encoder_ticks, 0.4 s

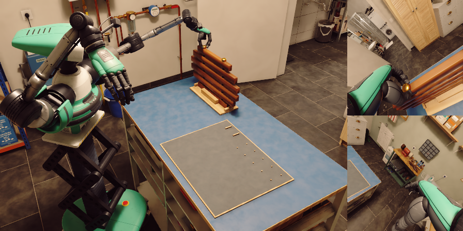R joints 151 50 -96 80 -92 113 -130, 430 -322 594, 0 0 -100, 88 -48 0, 96, tips 15 -12 123, 21 106 124, 4 106 125, -13 107 122, -28 104 102. L joints 79 78 -48 68 56 -82 29, 480 669 316, 0 1 -100, -70 -72 -1, 17, tips 17 -31 124, 23 -62 125, 6 -64 124, -10 -40 61, -21 -40 55. Torso joints 309. Base. Camera 853 -1064 1096, -26 77 -58, 96 29 -5
3767,2612,955,2958,1002,3333,569,96,15,-12,123,21,106,124,4,106,125,-13,107,122,-28,104,102,2951,2935,1503,2825,2689,1110,2374,17,17,-31,124,23,-62,125,6,-64,124,-10,-40,61,-21,-40,55,309,0,0,2048

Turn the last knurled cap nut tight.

3767,2612,955,2958,1001,3333,569,96,15,-12,123,21,106,124,4,106,125,-13,107,122,-28,104,102,2986,2888,1571,2618,2927,1120,1759,2,16,-34,123,23,-61,125,6,-62,124,-10,-40,59,-21,-40,53,309,0,0,2048
